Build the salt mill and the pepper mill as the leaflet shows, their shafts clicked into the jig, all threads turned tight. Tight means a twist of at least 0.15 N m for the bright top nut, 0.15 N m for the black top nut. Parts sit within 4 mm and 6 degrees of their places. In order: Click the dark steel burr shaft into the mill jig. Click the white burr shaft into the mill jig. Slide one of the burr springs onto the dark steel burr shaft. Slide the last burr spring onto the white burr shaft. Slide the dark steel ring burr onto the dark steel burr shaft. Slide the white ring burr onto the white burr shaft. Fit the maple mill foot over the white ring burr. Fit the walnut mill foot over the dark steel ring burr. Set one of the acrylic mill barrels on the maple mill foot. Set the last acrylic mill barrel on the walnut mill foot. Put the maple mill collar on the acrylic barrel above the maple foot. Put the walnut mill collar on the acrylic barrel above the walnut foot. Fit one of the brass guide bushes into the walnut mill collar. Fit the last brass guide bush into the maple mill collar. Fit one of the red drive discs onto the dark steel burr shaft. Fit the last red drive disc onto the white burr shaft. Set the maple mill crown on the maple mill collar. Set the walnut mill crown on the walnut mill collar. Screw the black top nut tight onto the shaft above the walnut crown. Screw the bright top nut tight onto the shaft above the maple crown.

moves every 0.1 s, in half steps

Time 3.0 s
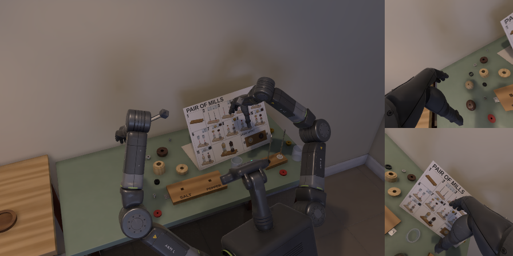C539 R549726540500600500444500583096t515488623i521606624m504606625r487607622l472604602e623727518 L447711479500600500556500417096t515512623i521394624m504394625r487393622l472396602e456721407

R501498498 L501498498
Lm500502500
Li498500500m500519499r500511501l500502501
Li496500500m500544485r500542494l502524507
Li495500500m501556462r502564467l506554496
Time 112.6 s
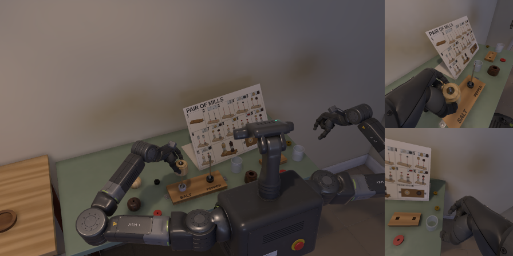C539 R636748542461592498492499600030t514515624i515578625m506543574r490540566l479539559e690732453 L486753495548588494488500401032t514484624i515420625m507455562r490457556l478458551e423728406

L498600500e499522482
L498592500
L498578500
L498554500
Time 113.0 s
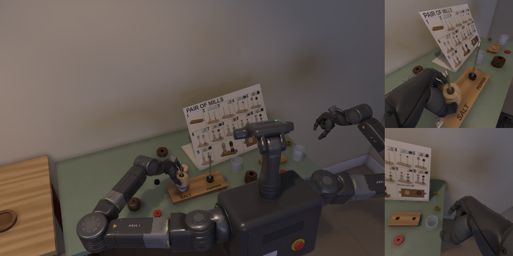C539 R636748542461592498492499600030t514515624i515578625m506543574r490540566l479539559e690732453 L486770495548588494488500401032t514484624i515420625m507455562r490457556l478458551e423732404

L498532500
L498512500
L500504500
hold
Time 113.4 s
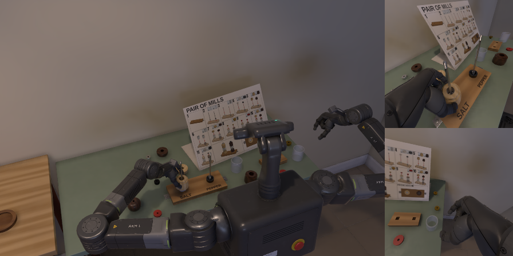C539 R636748542461592498492499600030t514515624i515578625m506543574r490540566l479539559e690732453 L486773495548588495488500401032t514484624i515420625m507455562r490457556l478458551e423734404

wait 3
L498500500
L498502500
L498506500
L500508498
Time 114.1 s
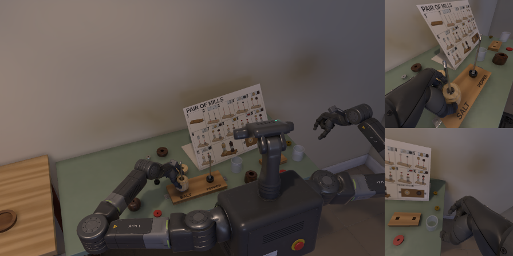C539 R636748542461592498492499600030t514515624i515578625m506543574r490540566l479539559e690732453 L486773495548588495488500401032t514484624i515420625m507455562r490457556l478458551e423734404

L500510498
L500510498
L498510500
L498510500
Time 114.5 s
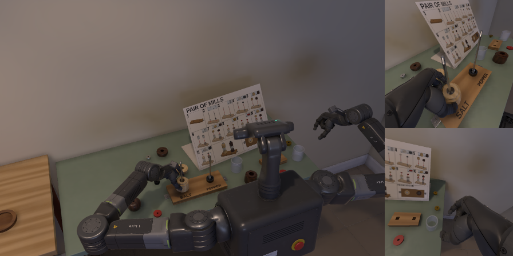C539 R636748542461592498492499600030t514515624i515578625m506543574r490540566l479539559e690732453 L486776495548588494488500401032t514484624i515420625m507455562r490457556l478458551e423734404

L498510500
L498510500
L498508500
L498506500
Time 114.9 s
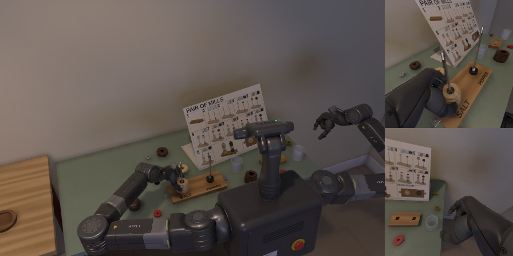C539 R636748542461592498492499600030t514515624i515578625m506543574r490540566l479539559e690732453 L486778495548588494488500401032t514484624i515420625m507455562r490457556l478458551e423735403

hold
hold
R484504497500496500500t500497500i500503500 L498500500500496500500t501489499i501511499
R465510494500490502500t500492500i500508500 L498500498500494500500t500496500i500504500
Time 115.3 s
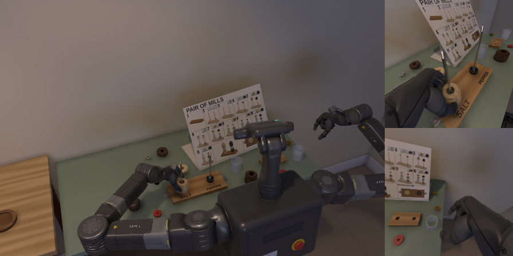C539 R636748542461592497492499600031t514515624i515579625m506543574r490540566l479539559e690732453 L486778495548588495489500401032t514484624i515420625m507455562r490457556l478458551e423735403

R431522485500482502500t500487500i500513500 L500500498500494500500t500501500i500499500
R408530479499476504500t500485500i500514500e498500524 L498500500t500501500i500499500
R389538472499472504500e494496531 L496492501500500500500t500502500i500498500
R386538467499470504500e493494537 L490482500500502500500t500502500i500498500
